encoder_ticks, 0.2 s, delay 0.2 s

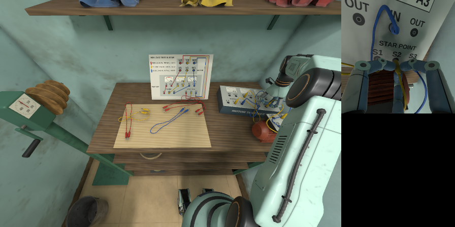R joints 33 44 60 -9 68 87, 502 -393 1002, -9 -19 -98, -44 -87 21, 10, tips 0 -15 133, 11 6 133, -10 6 133. Torso joints 279. Base. Camera 47 209 1521, 60 -1 -80, -1 -100 0
2425,2548,2733,1949,2823,3035,10,0,-15,133,11,6,133,-10,6,133,279,0,0,2048

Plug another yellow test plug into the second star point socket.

2425,2550,2733,1950,2822,3034,0,0,-1,125,-5,-2,120,4,-2,121,279,0,0,2048
